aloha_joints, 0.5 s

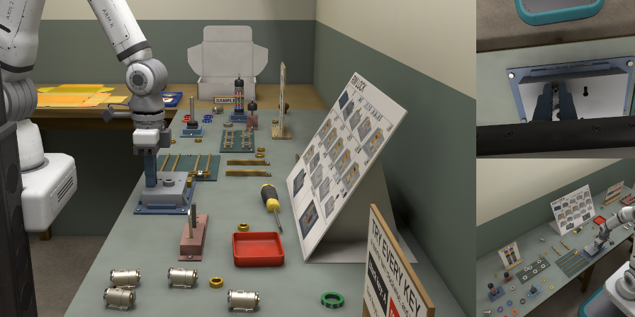R joints 109 17 135 0 28 164, -56 -340 49, 0 0 -100, 100 -5 0, 8. Torso joints 438. Base. Camera -1219 -508 452, 96 -2 -29, -2 -100 0
[1.899, 0.293, 2.357, 0.002, 0.492, 2.861, 0.07, 0.438, 0.000, 0.000, 0.000]

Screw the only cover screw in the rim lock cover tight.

[1.900, 0.294, 2.356, 0.002, 0.492, 2.586, 0.21, 0.438, 0.000, 0.000, 0.000]
